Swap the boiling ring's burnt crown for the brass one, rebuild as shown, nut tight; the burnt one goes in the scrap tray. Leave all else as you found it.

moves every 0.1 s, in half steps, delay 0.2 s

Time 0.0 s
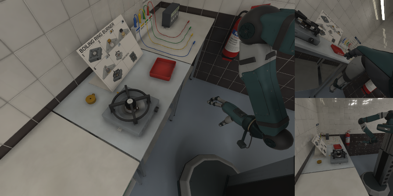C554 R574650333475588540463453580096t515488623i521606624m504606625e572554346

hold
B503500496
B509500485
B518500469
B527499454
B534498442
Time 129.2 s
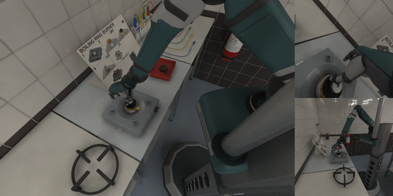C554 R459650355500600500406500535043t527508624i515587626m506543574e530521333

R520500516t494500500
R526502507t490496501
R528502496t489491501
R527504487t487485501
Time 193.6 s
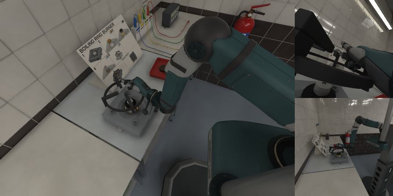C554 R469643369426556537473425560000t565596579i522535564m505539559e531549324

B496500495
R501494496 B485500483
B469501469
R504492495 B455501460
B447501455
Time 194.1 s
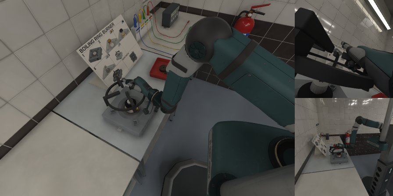C554 R472644371427556539475425561000t565596579i522535564m505539559e532550323

B445501451
B450501453
B460500462
B476500477
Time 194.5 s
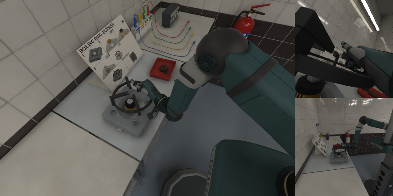C554 R483643366434556550485425564000t565596579i522535564m505539559e535550311

hold
R500496500
hold
hold
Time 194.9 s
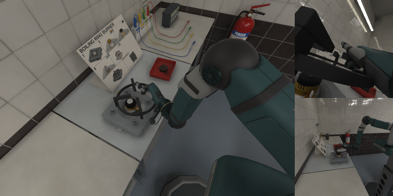C554 R487643363438556555489425565000t565596579i522535564m505539559e536550303

hold
hold
R503496499
hold
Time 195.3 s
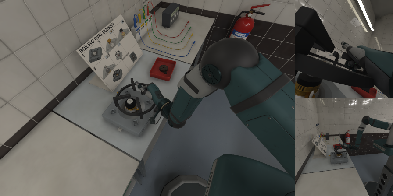C554 R487643363437556554489425565000t565596579i522535564m505539559e536550304

hold
hold
R479496501501498503500
R458500504505494504500
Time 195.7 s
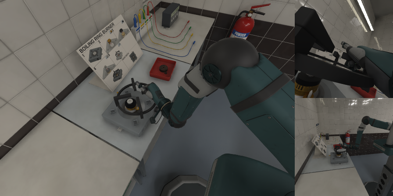C554 R488643364438556555489425565000t565596579i522535564m505539559e536550304

R452518508506494505500
R460536505505494504500
R478542500
R495536497
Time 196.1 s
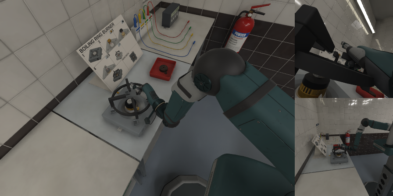C554 R479646365435552555488421561000t565596579i522535564m505539559e533555303

R502520496
hold
hold
R504494497497500501500
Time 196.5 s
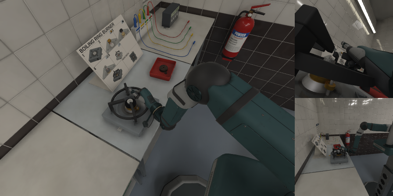C554 R477654365434551555488420559000t565596579i522535564m504539559e531564304

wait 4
R503494499
hold
hold
R503494499
hold
hold
R503496499496500503500
R502500501
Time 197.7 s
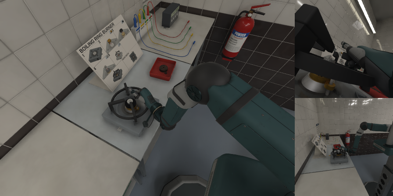C554 R478653365434551555488420559000t565596579i522535564m504539559e531564304

R501504503
R499506502
R500506500
R503506499
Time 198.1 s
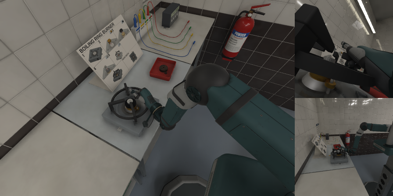C554 R477654366434551555488420559000t565596579i522535564m504539559e531566304

R504506497
R504506497
R503506499495500502500
R500508500
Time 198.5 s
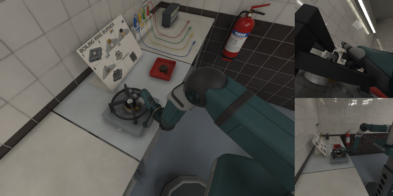C554 R477657366434551555488420559000t565596579i522535564m504539559e531568305

hold
hold
hold
hold
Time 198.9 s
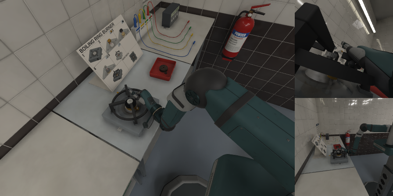C554 R478658366435551555488421560000t565596579i522535564m505539558e531569305

R495504496497498505500
R496504494500498504500
R496504494500498504500
R496504494500498504500
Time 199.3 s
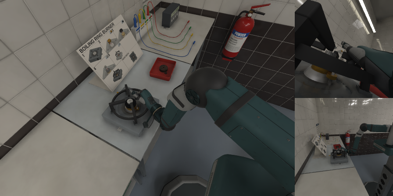C554 R478657366435552556488421560000t565596579i522535563m505539558e532568305

R495504493502498505500
R495504491
hold
hold
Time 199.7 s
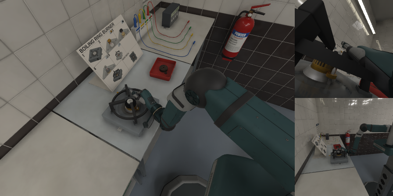C554 R478657367435550557488419557000t565596579i522535563m505539558e532569305

R504496500496500503500
hold
hold
hold
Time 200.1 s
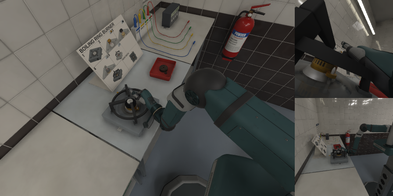C554 R479657367436551558488419557000t565596579i522536562m505539558e532569305

R498498495
R499498497
R499498497
R501496498 B500500500
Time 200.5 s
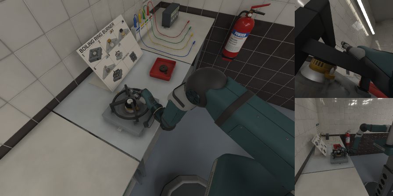C554 R479657367435550557488419557000t565596579i522536562m505540557e532569305

R503496499
hold
hold
hold
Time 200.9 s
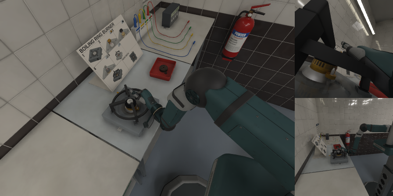C554 R478657367435550557488419557000t565596579i522536562m505540557e532569305

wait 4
R501498498500500500500i501501493m500504493
Ri500502499m500503499
Ri500509517m500506520
Ri500522531m501517536
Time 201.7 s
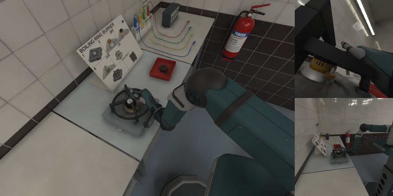C554 R479657367435549558488418556000t565596579i522536560m505539557e532569305

Ri501524529m501522537
Ri501523519m501522525
Rm500512510
Ri500506503m500507504
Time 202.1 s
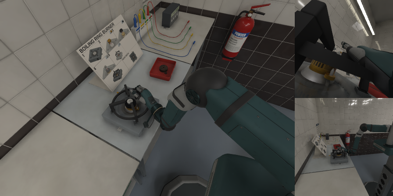C554 R479656367435550558488418557000t565596579i522556590m505556593e532569305

Ri500501500
hold
hold
R494486495501498503500
R491466491
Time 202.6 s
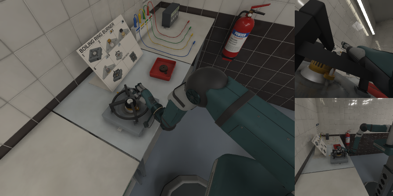C554 R479657367435550558488419557000t565596579i522564595m505566600e532569305

R493434492
R498412490501498498500
R502414477497498488500
R506430461492496474500
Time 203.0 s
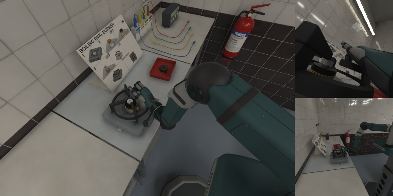C554 R478649366434549557488418557000t565596579i523564595m505566600e532562304

R506446450491496467500
R509458444491494467500
R510476432490490466500
R512492415491488467500
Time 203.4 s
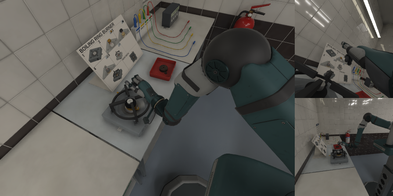C554 R479635359442561554475423559000t565596579i523564595m505566600e534540298

R514508407494486471500
R515518409494486475500
R511520430495488482500
R505516452497492488500
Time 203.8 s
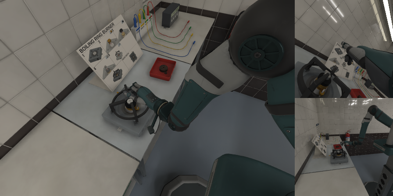C554 R483633342454576546453435560000t565596579i523564595m505566600e536525288

R501508474
hold
hold
hold
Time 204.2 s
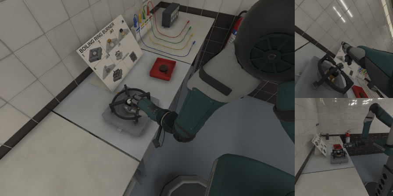C554 R485636331459581542444441558000t565596579i523564595m505566600e535523285

R500500500500500500500
hold
R499500502
hold
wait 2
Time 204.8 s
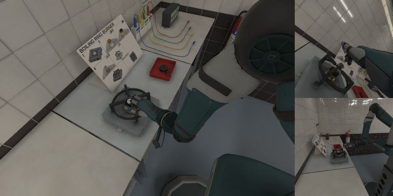C554 R485636331459581542444441558000t565596579i523564595m505566600e535523285

Ri500502503
Rt498502499i500517516m499508510
Rt495505497i502544520m499532522
Rt494506497i503566507m499568514
Rt495505496i504559490m500570499
Rt494504497m500555482
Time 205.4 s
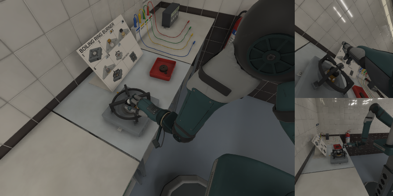C554 R485636331459581542444441558000t562599578i523591615m505584617e535523285

Rt496502499i501514489m500522487
Rt498500501i499502499m500505496
Rt501492507i493479517m499476515
Rt497479512i490446528m499430515
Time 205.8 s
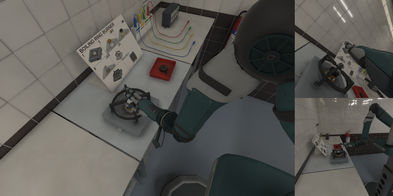C554 R485636331459581542444441558026t556603575i527639601m504649607e535523285

Rt487465512i493419522m501402482
Rt473455503i497428508m503421455
Rt472460495i500456498m503462453
Rt479472496i501484497m501492476
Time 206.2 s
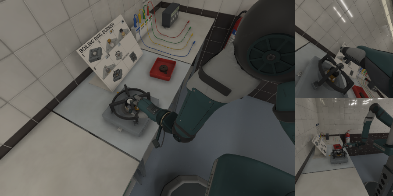C554 R485636331459581542444441558000t548580588i517578629m504563612e535523285

Rt490487497i500494498m500499492
Rt494497496
R502508501498500499500t497499497i500498499
R505524503t498499497
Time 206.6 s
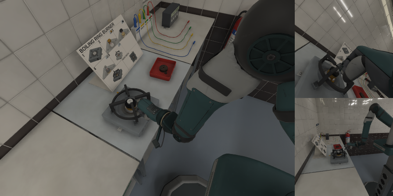C554 R485636331459581542444441558000t524545584i517549625m506544575e535523285

R507534503499502497500
R505538503t499499499
R504536502
R502530501
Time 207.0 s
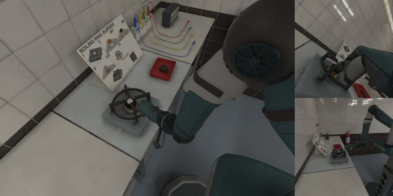C554 R486641331460582541443442559000t522545580i517548624m506544575e533526287

R500522500
hold
hold
hold
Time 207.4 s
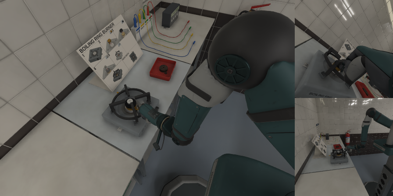C554 R486647331460582541443443559000t521544580i517548624m506544575e531532290

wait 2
R496500498498500499500
R495498497
R493498497500498500500
R491498496
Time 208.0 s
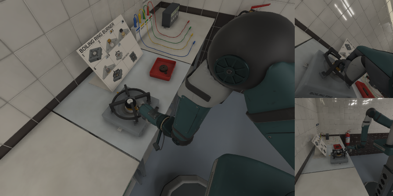C554 R485647331460582541443443559000t521544580i517548624m506544575e531532290

R490500497500498500500
R490500497
hold
hold
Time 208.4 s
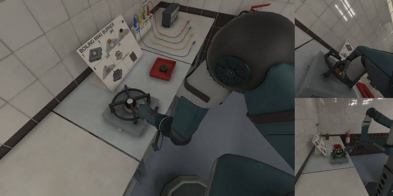C554 R484647331460582540442443559000t521544580i517548624m506544575e530532289

hold
R502482501
R506464501
R512442497
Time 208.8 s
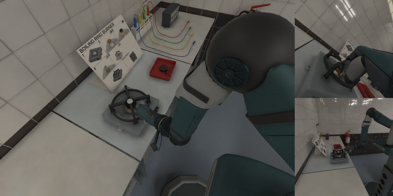C554 R483647330460582540442443558000t521544580i517548624m506544575e530532289

R518426491502502501500
R524416478
R528414469500500500500
R527420466
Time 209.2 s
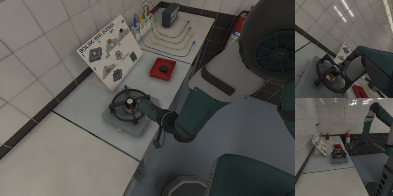C554 R486634329460582541443442558000t521544580i517548624m506544575e535522284

R524432469
R518448477
R511466485500500500500
R505484494
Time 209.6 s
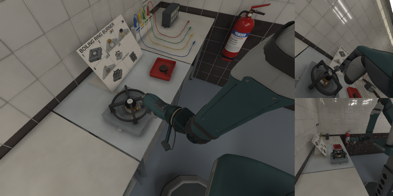C554 R491618323459582541443442558000t521544580i517548624m506544575e546507273

R501494498
hold
hold
Rt500500502i500503501
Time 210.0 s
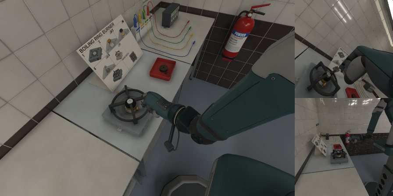C554 R492614322459582541442443558000t521544580i517548624m506544575e550503269

Rt499498518i499517504m500501511
Rt497481538i500538504m498514534
Rt495458541i502549500m498536547
Rt496447526i504541496m498557538
Rt498461509i504524496m500545519
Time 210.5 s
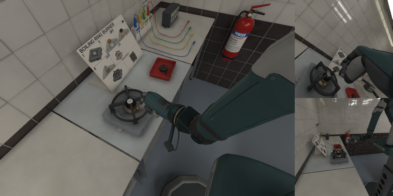C554 R492615322459582541442443558008t519537607i516573629m505548597e550503269

Rt499480499i503510497m500531503
Rt499492498m500513499
hold
Rm500503500
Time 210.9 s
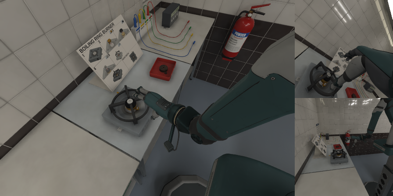C554 R492615322459582541442443558096t516491624i521605624m504601625e550503269

Rt500499500
hold
hold
hold
hold
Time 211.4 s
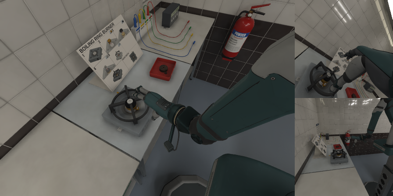C554 R492615322459582541442443558096t515487623i521606624m504606625e550503269

hold
hold
hold
hold
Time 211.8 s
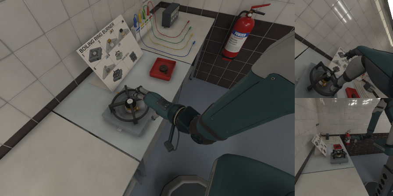C554 R492615322459582541442443558096t515488623i521606624m504606625e550503269

hold
hold
hold
hold
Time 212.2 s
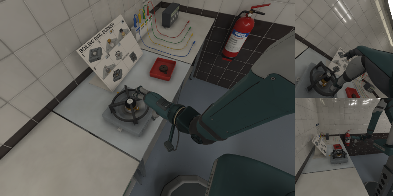C554 R492615322459582541442443558096t515488623i521606624m504606625e550503269

done
